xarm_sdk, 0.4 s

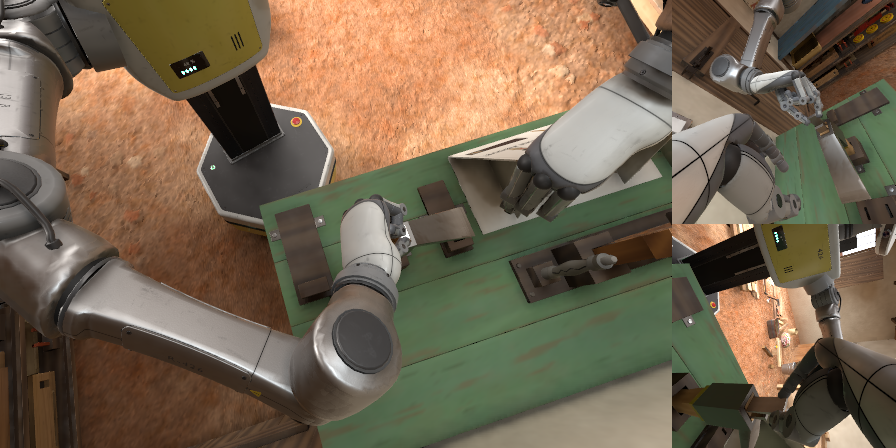R 639 91 239, 10 64 -76, -98 20 4, 6, tips 16 35 134, 17 67 135, 7 48 68, -11 46 60. L 691 231 314, 17 2 -98, -11 99 0, 17, tips 15 -28 134, 17 -75 136, 7 -47 80, -11 -43 71. Base. Camera 702 -28 692, -25 11 -96, 52 85 -4
right.set_servo_cartesian([638.8, 91.1, 239.0, 176.9, 40.2, -103.6])
right.set_gripper_position(51)
right.move_thumb(16.1, 35.2, 133.6)
right.move_index(16.6, 66.7, 134.8)
right.move_middle(7.1, 48.4, 67.8)
right.move_ring(-10.7, 46.4, 60.0)
left.set_servo_cartesian([691.4, 230.6, 313.7, -179.9, 10.0, -173.5])
left.set_gripper_position(140)
left.move_thumb(14.8, -27.7, 134.2)
left.move_index(16.5, -74.8, 135.8)
left.move_middle(6.9, -47.3, 80.0)
left.move_ring(-10.7, -43.3, 71.5)
base.move(0.0, 0.0, 0.0)

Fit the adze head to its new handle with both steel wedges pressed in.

right.set_servo_cartesian([637.6, 90.7, 237.4, 176.9, 40.2, -103.5])
right.set_gripper_position(0)
right.move_thumb(19.0, 65.0, 120.7)
right.move_index(21.7, 38.3, 122.0)
right.move_middle(7.0, 47.7, 68.4)
right.move_ring(-10.7, 45.6, 60.6)
left.set_servo_cartesian([691.4, 230.5, 313.7, -179.9, 10.0, -173.5])
left.move_thumb(14.6, -27.4, 134.2)
left.move_index(16.4, -75.0, 135.8)
left.move_middle(6.9, -47.2, 80.0)
left.move_ring(-10.7, -43.3, 71.6)
base.move(-0.1, 0.1, 0.0)
